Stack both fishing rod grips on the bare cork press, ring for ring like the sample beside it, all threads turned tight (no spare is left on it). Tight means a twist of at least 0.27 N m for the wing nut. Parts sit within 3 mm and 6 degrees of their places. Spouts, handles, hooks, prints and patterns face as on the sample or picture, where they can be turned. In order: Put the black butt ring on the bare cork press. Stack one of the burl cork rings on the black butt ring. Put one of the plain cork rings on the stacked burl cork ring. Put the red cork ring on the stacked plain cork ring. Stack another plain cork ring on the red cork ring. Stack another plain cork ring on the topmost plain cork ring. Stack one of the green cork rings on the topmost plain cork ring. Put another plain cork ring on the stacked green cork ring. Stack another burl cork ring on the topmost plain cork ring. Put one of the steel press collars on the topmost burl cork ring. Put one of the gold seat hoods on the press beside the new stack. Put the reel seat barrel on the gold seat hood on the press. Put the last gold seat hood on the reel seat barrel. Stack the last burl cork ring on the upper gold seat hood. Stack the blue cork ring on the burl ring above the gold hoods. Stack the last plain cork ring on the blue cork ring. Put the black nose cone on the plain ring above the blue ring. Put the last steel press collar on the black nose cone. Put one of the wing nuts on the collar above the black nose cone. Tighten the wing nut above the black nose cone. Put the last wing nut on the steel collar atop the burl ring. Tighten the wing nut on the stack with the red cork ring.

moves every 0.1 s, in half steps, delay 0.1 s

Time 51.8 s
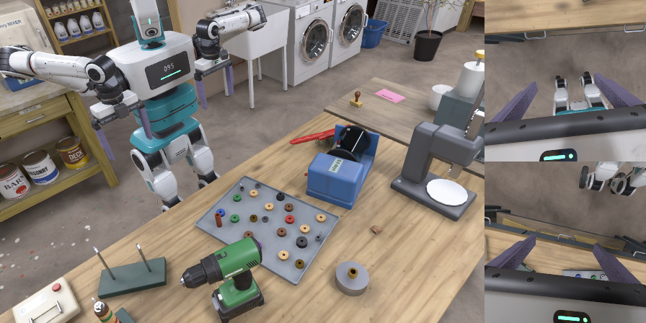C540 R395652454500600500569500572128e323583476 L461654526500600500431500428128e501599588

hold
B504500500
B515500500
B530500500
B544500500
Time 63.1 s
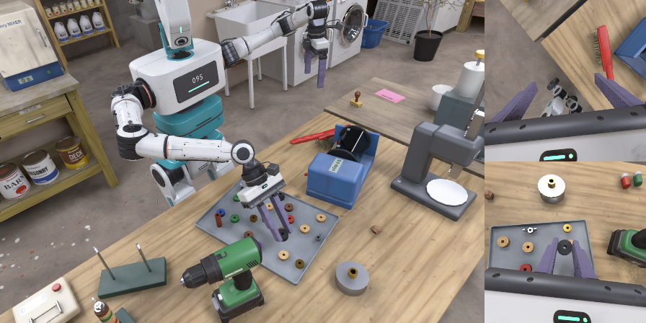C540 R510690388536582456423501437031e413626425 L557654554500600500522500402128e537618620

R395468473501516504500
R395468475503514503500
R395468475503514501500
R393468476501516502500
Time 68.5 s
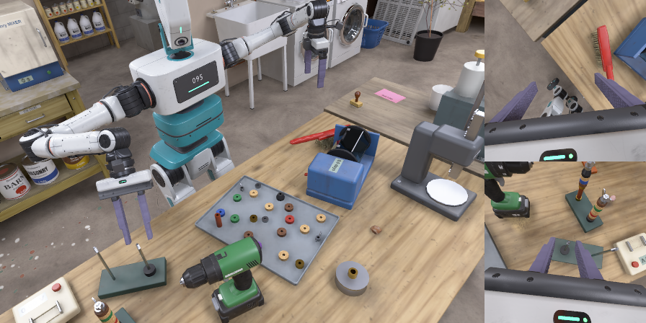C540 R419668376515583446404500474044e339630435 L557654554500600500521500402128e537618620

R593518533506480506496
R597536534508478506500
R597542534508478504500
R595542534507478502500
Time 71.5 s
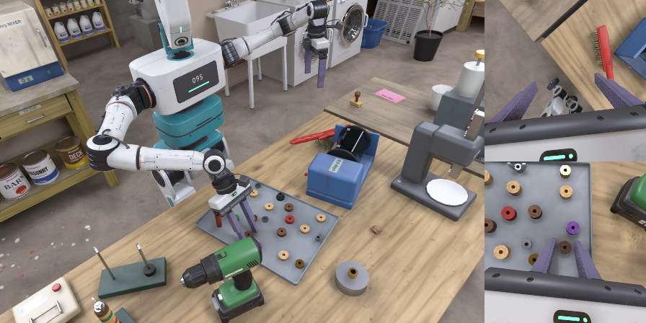C540 R487706402531591471431500428032e393629420 L557654554500600500522500402128e537618620

hold
hold
hold
R497474499
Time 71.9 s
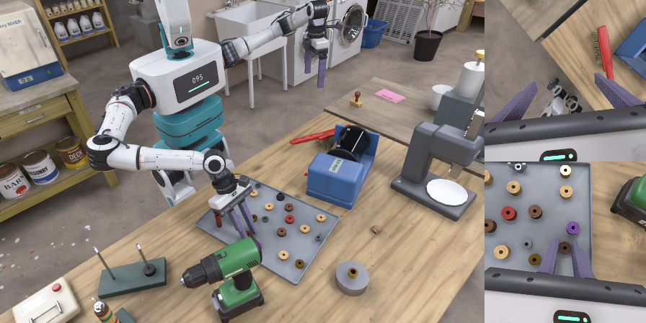C540 R487706402531591471431500427027e393629420 L557654554500600500522500402128e537618620

R493448498e490472501
R470436491501506502500
R444436482501514502500
R425444476503518501500
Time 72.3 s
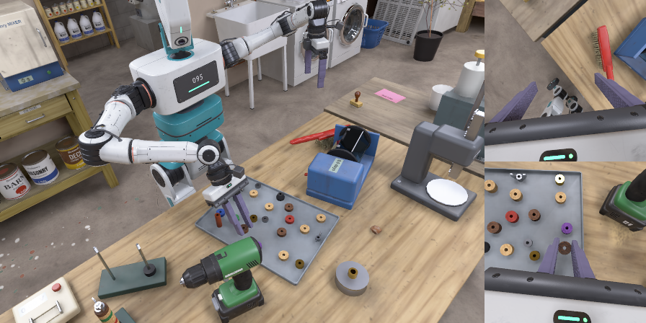C540 R481693400529591469428500431027e386624420 L557654554500600500522500402128e537618620

R415452473503520501500
R413454471501520502500
R411456472501520502500
R411456472501520502500
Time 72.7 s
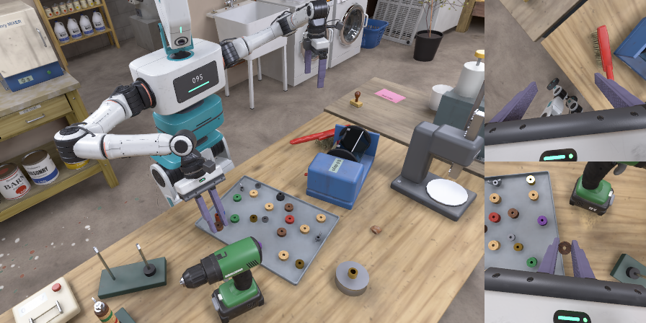C540 R462683393524591466418500443027e370622422 L557654554500600500522500402128e537618620

R411456472501520502500
R412456474501520502500e444492520
R414456473501522502500
R413456471498522501500
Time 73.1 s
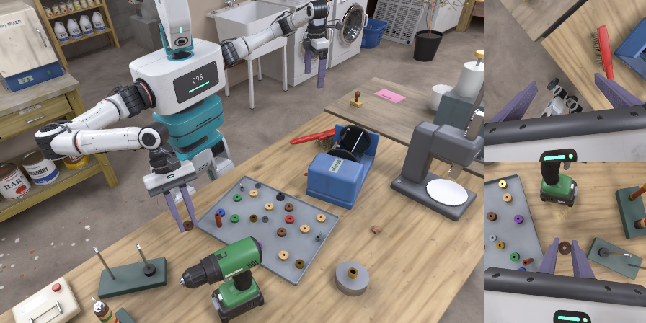C540 R442672387518591463410500456027e357621426 L557654554500600500522500402128e537618619

R411460472498520501500
R407468471498520501500
R409478471498522501500
R425492476498518501500
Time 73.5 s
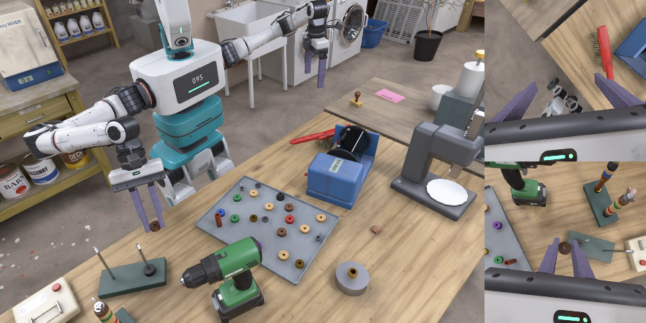C540 R424666381513591460405500469027e348624430 L557654554500600500522500402128e537618619

R444502482500512500500
R470506491501508502500
hold
hold
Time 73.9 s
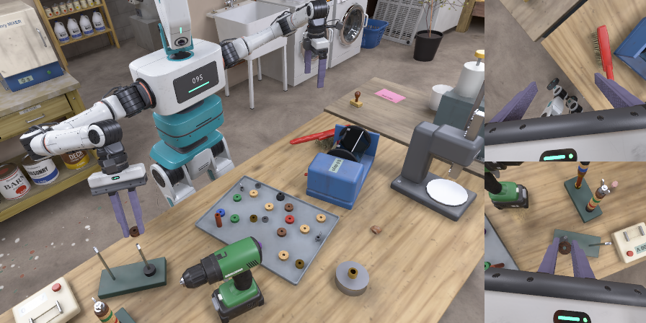C540 R414666378509591459403500477027e342627433 L557654554500600500522500402128e537618619

hold
R502502487
R506506473
R509508468
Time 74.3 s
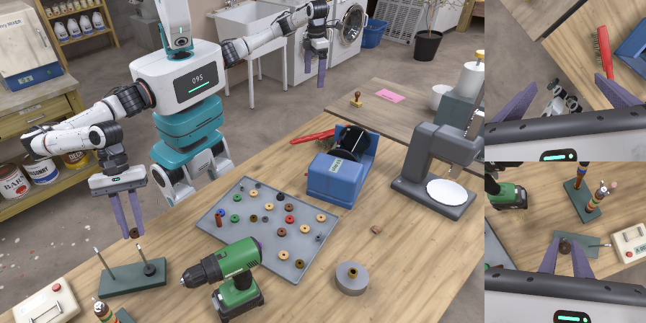C540 R415666375509591459403500477027e343627432 L557654554500600500522500402128e537618619

R507506470497500499500
R505506484
R503508495
R500510500
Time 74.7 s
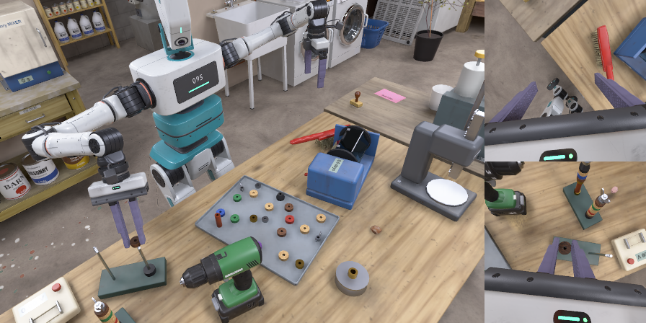C540 R416668371510590459403500477027e345626431 L557654554500600500522500402128e537618619

R500512500
R500508500
hold
hold
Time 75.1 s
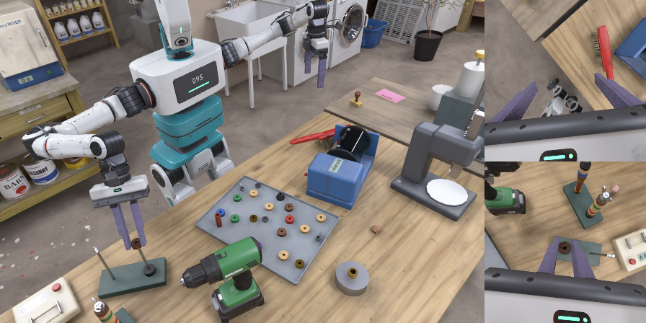C540 R416670371510590458403500477027e344627432 L557654554500600500522500402128e537618619

hold
R500520500
R500544500
R500562500
R500578500
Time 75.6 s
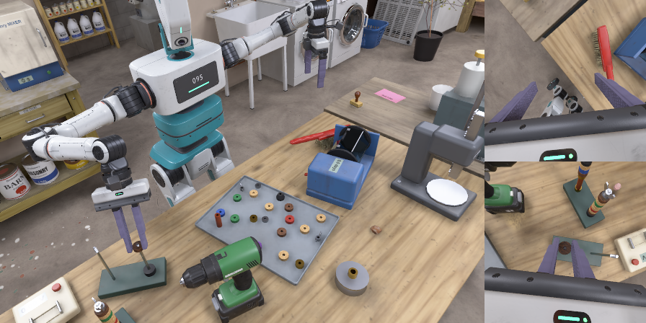C540 R416675371510590458403500477027e343629432 L557654554500600500522500402128e537618619

R500580500
R500574500
R500562500
R500546500500498500514
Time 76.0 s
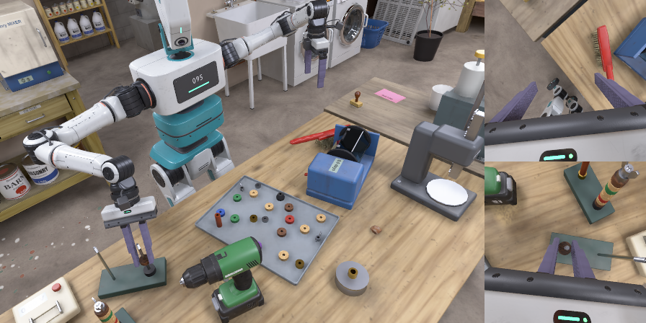C540 R416691371510590458403500477027e343631433 L557654554500600500522500402128e537618619

R500526500
hold
hold
hold
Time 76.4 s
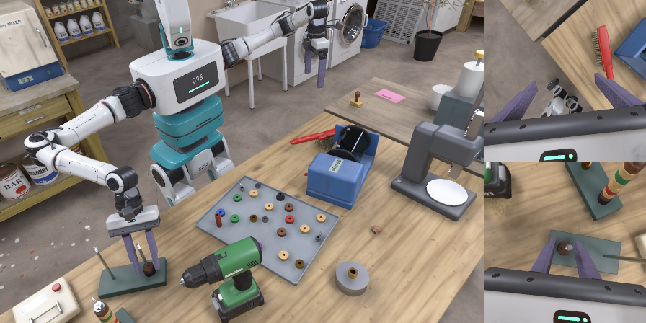C540 R416697371510590459403500476041e342632433 L557654554500600500522500402128e537618619

hold
R499470504
R498440507e497488505
R497414511e501482504
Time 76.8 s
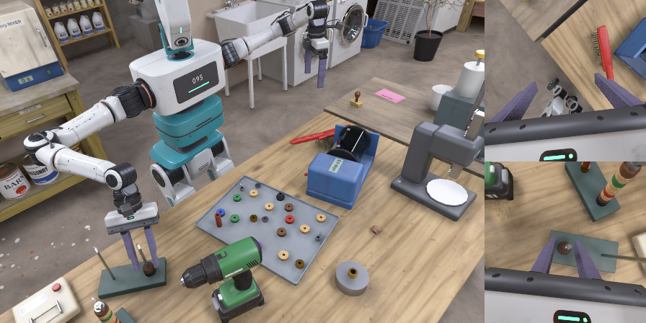C540 R416691372510590458403500476041e342631433 L557654554500600500521500402128e537618620

R500400513
R509396514
R523402512502496499500
R556436509500490500500
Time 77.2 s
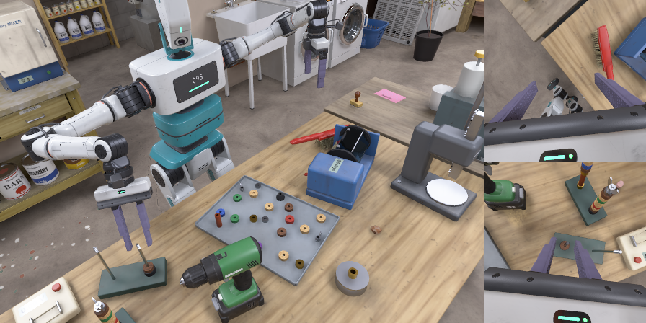C540 R417671374511590458403500476041e343628433 L557654554500600500522500402128e537618620

R589478509500484500500
R607510507500482500500
R609524507499480498500
R607532507499480498500e566484477
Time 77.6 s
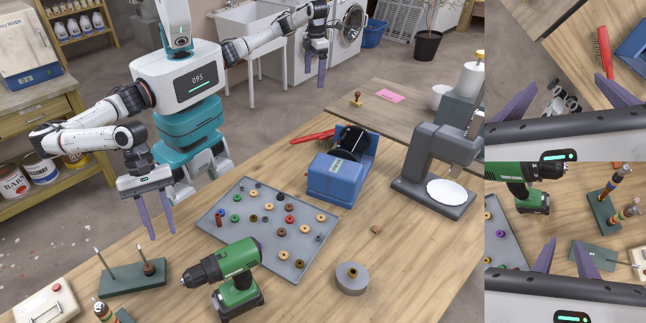C540 R440668377516590461407501462041e358621425 L557654554500600500522500402128e537618620

R607534505497480499500e569484480
R607532505497482497500
R607534507497482497500
R607534505497480497500
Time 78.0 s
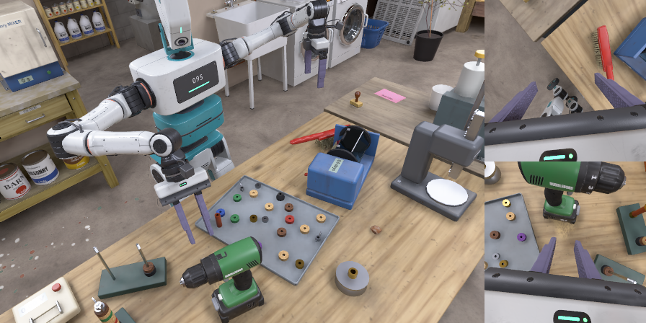C540 R463675378523590462414501450041e375619421 L557654554500600500522500402128e537618619

R607532505497480497500
R606532508497480497500
R606532508495480497500
R607532505494482496500
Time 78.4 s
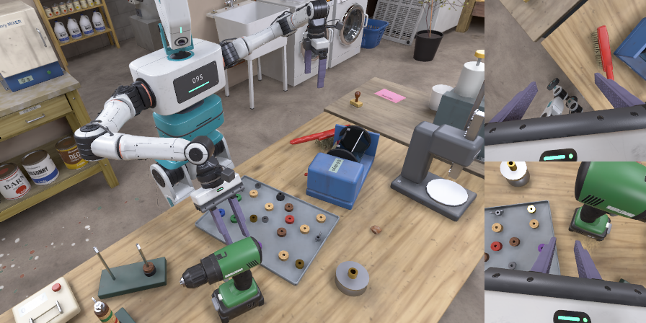C540 R487683381529589465422501437041e394621421 L557654554500600500522500402128e537618619

R607534505494482496500
R604536504495482497500
R596540505495482497500
R562550503497488497500
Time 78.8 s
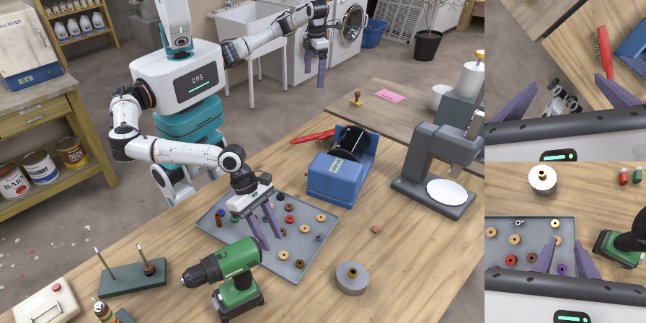C540 R509691383535587467431500427041e413627425 L557654554500600500522500402128e537618619

R525552500497496497500
R505534496
hold
hold
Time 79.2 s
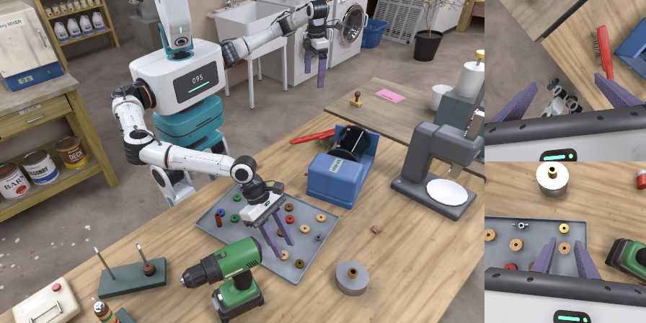C540 R513698383537587466433500426041e416631426 L557654554500600500521500402128e537618619

hold
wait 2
R500514500
R497528499
R497534499
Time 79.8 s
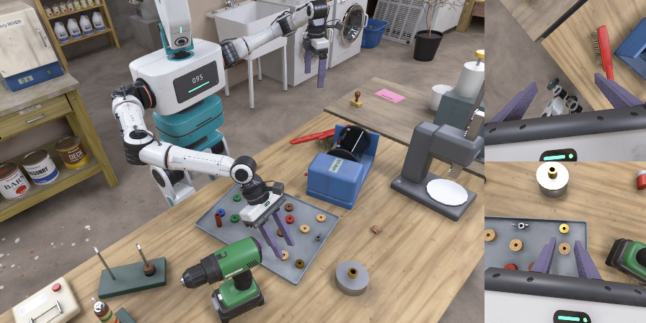C540 R513700383537587466433500426041e416633426 L557654554500600500522500402128e537618620

R499528498
R500518500
R500506500
hold
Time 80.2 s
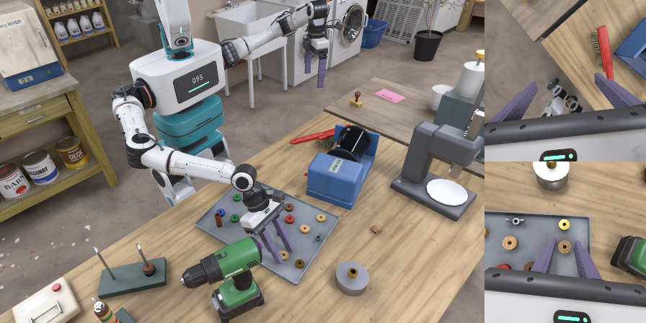C540 R513705382537587466433500426041e416635426 L557654554500600500522500402128e537618620

R500498500500500500483
hold
R500500500
hold
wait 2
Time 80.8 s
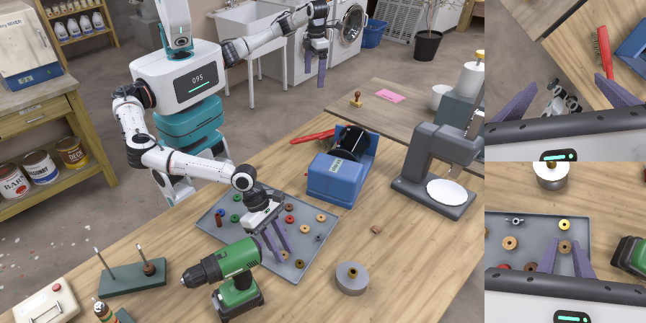C540 R513705382537587466433500426027e416635426 L557654554500600500522500402128e537618620

hold
hold
R498472501e497480497
R491446499e488464495
R462436493503506501500
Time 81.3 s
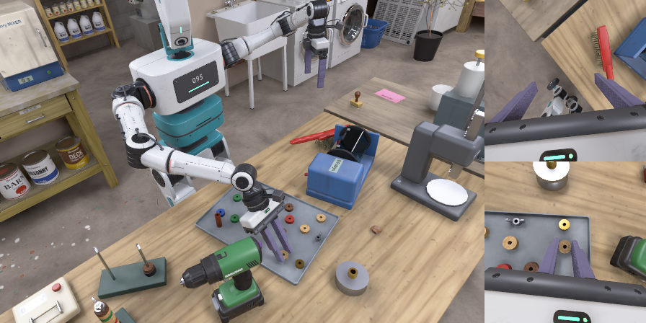C540 R512701382537586466433500426027e415630425 L557654554500600500521500402128e537618620

R429442489503512501500
R409448485503516501500
R400460484503518501500
R398464483503518501500
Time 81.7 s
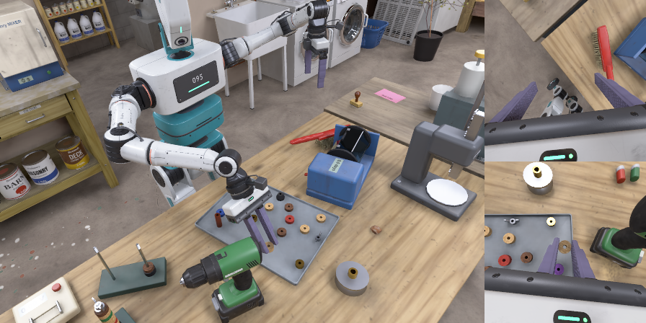C540 R496689380533587464426500433027e398624421 L557654554500600500522500402128e537618620

R398462483501520502500
R398462483501520502500
R398464483503518503500
R398464483503518501500
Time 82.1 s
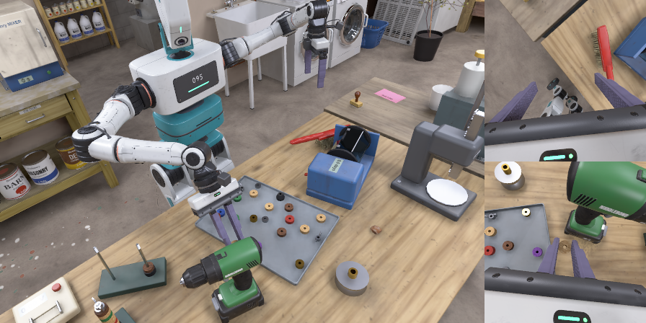C540 R477682376528587460418500443027e384621420 L557654554500600500522500402128e537618620

R398462485501518502500
R398462485499520503500
R400462482501520502500
R400462482500518500500e433500522
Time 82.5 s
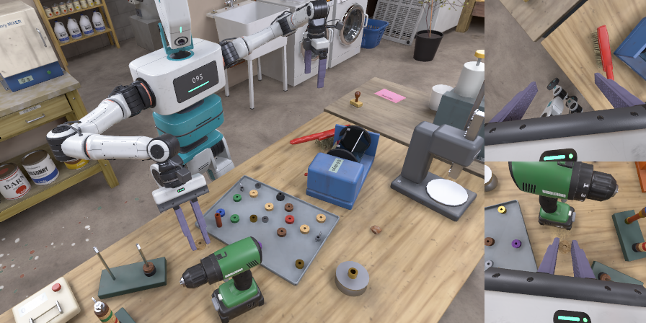C540 R452672372521587456410500457027e364621423 L557654554500600500522500402128e537618620

R398464483498518501500e433500526
R396474485498520501500
R398482485498518501500
R415494485498516501500
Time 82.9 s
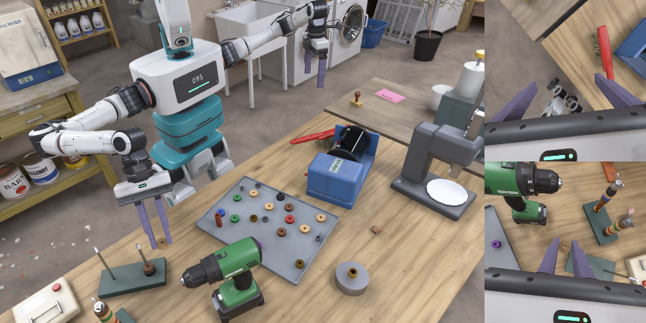C540 R432666368516587453405500468027e353622428 L557654554500600500522500402128e537618620

R437506489500512500500
R467506494
R489502499
R500500500
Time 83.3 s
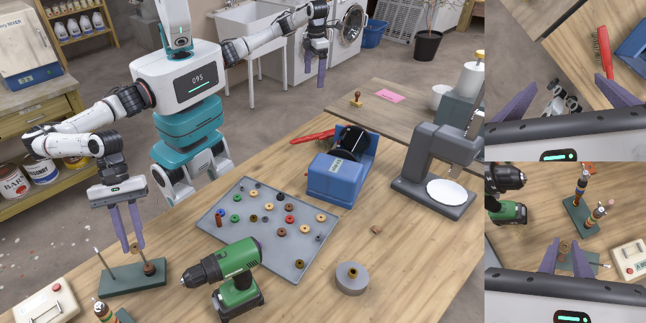C540 R417666366512587452403501476027e344626432 L557654554500600500522500402128e537618620

hold
R501500502500502500500
R497502511
R497506522
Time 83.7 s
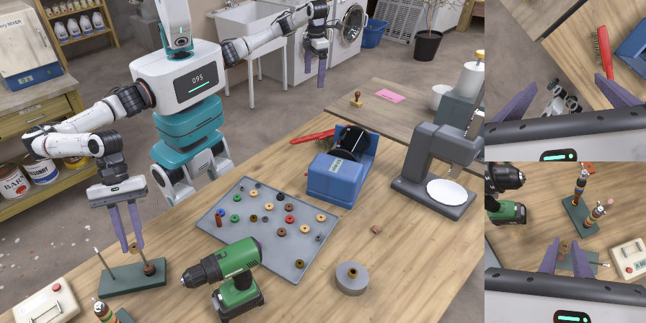C540 R417666367512587451403500477027e344626432 L557654554500600500522500402128e537618619

R494506527
R493506525
R497508516
R499510504
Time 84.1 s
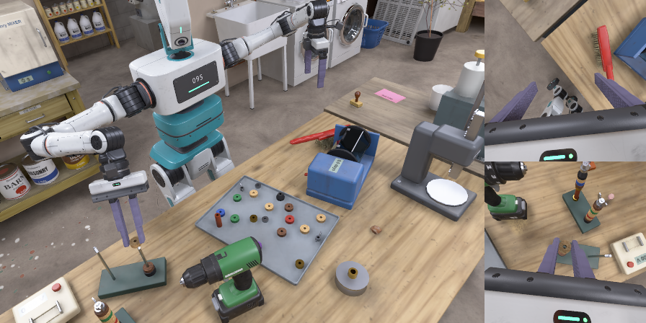C540 R416667372512586451403500477027e341628434 L557654554500600500522500402128e537618619

R500512500
R500512500
R500508500
hold
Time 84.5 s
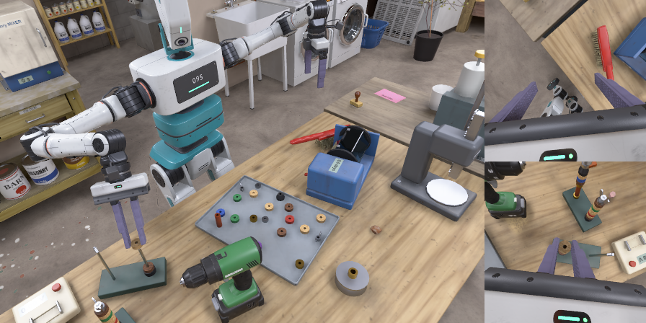C540 R416669372512587451403500477027e341628434 L557654554500600500522500402128e537618619

hold
R500518500
R500538500
R500554500
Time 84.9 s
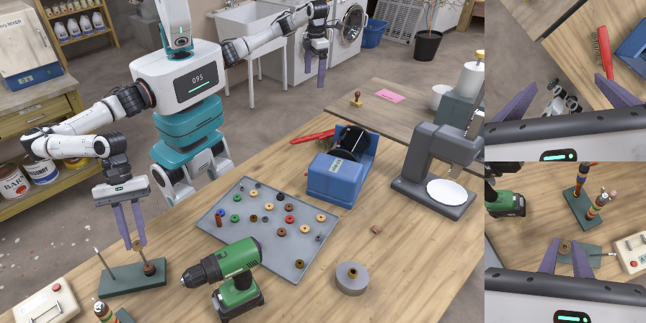C540 R416674372512587452403500477027e341629434 L557654554500600500522500402128e537618620

R502564499
R500570500
R500568500
R500558500
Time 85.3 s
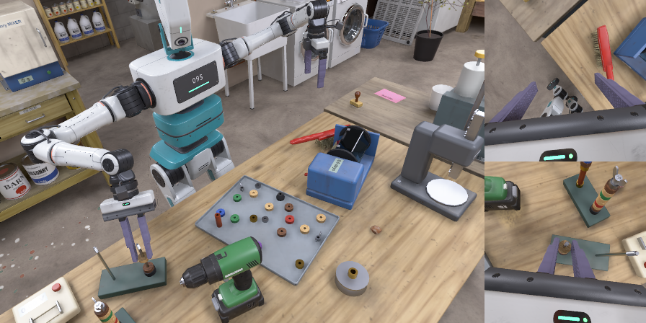C540 R416688371512587451403500477027e339631435 L557654554500600500522500402128e537618620

R500542500500498500514
R500522500
R500506500500500500500
hold
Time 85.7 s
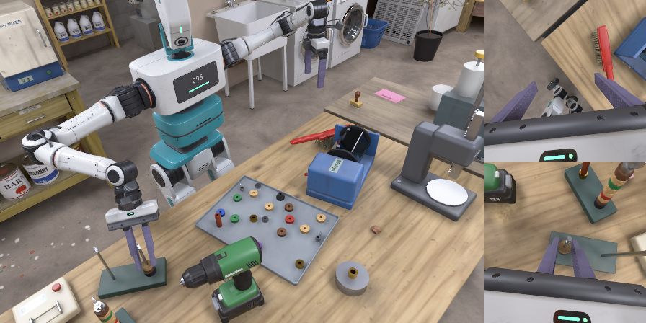C540 R416694371512587451403500476039e339632435 L557654554500600500522500402128e537618620

hold
hold
R499472503
R498440507
R498414513
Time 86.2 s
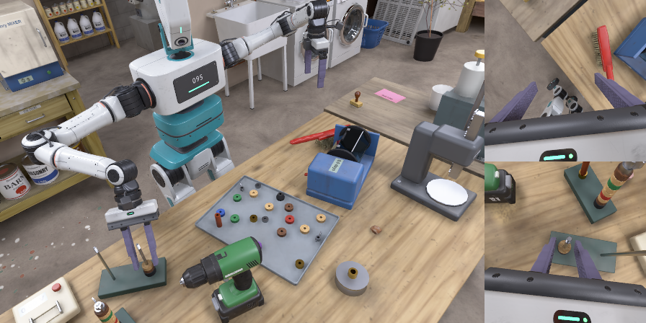C540 R416690372512587451403500477041e339632435 L557654554500600500522500402128e537618619

R501400515
R516400518501496502500
R537414524503492503500e533470479
R566452529503486503500e544464473
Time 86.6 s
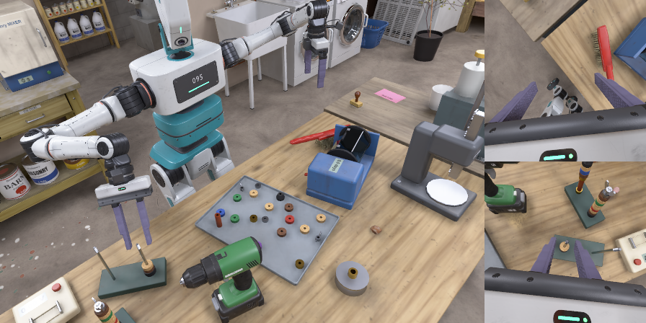C540 R417671375512587452403500475041e340629434 L557654554500600500522500402128e537618619

R591492534503482503500e555464469
R602518536505480503500
R602526536505478503500
R602528536503478503500
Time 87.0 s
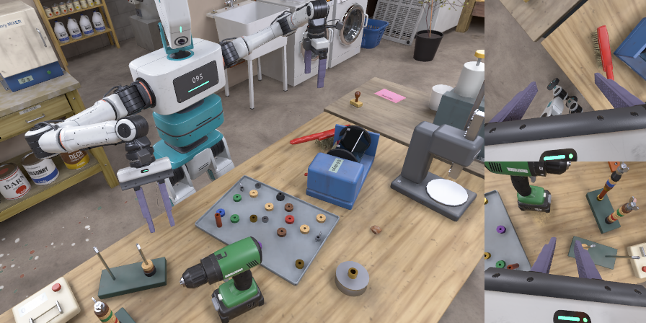C540 R435667383516588456407498463041e352622428 L557654554500600500522500402128e537618620

R601530539503478501500
R601530539504478501500
R600528537504478501500e573486485
R602528536502478499500
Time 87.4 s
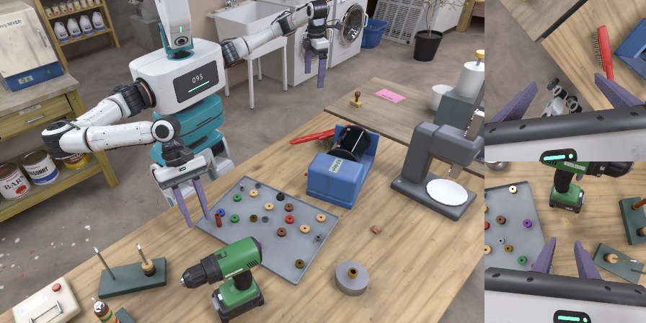C540 R460674392521590463416498446041e373618422 L557654554500600500522500402128e537618620

R600528537502478499500
R600528537502478499500
R600528537502478499500
R600528537501478497500
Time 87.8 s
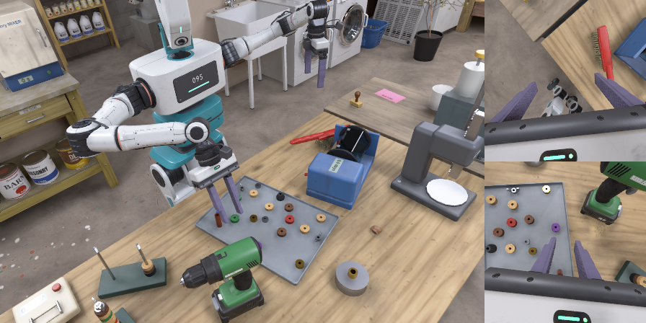C540 R480679400526591467424498435041e387618421 L557654554500600500522500402128e537618620

R600528537501478497500e581506510
R600528537499478498500
R600530537499478498500
R598532536499478498500
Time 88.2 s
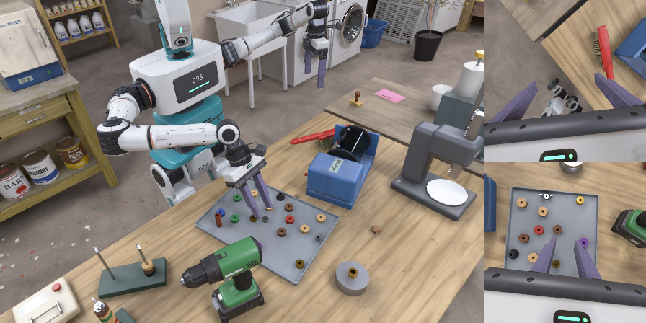C540 R505687410532591474438499422041e411621424 L557654554500600500522500402128e537618619

R589536534499480498500
R557546521499488498500
R525550507499494496500
R506532498
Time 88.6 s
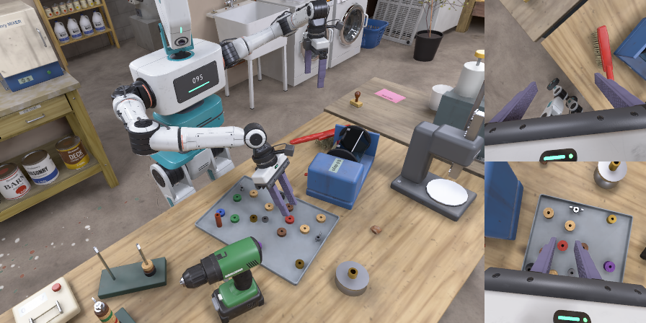C540 R521696416535591478448499415041e422627429 L557654554500600500522500402128e537618619

hold
R498500501500500500500
hold
R499504498
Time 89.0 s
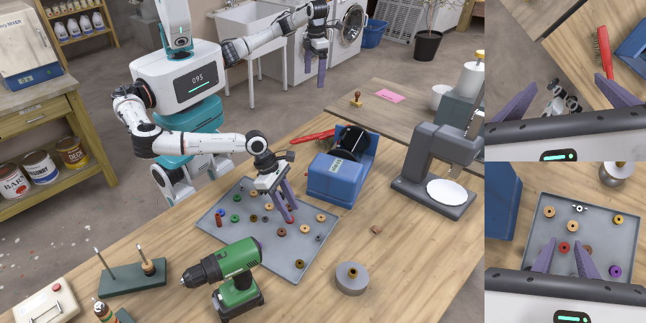C540 R521699416536591478448500414041e422628428 L557654554500600500522500402128e537618620

R499514498
R500526500
R498532501
R498530501
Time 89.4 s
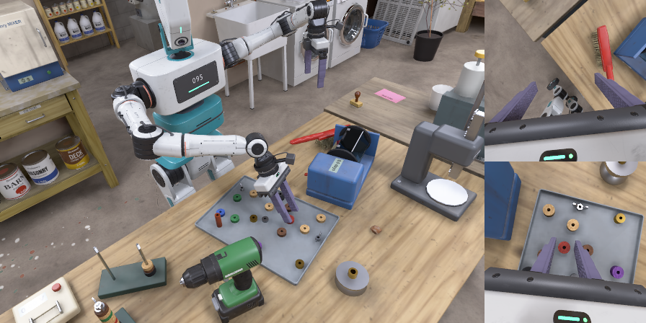C540 R521703416536591478448500414041e422631429 L557654554500600500522500402128e537618620

R500516500
hold
R500500500
R500500500500500500483
hold
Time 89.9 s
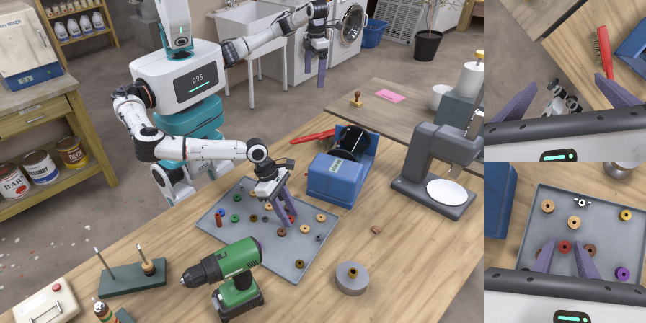C540 R521706416536591478448500414041e422632428 L557654554500600500522500402128e537618620

R500500500
hold
hold
hold
hold
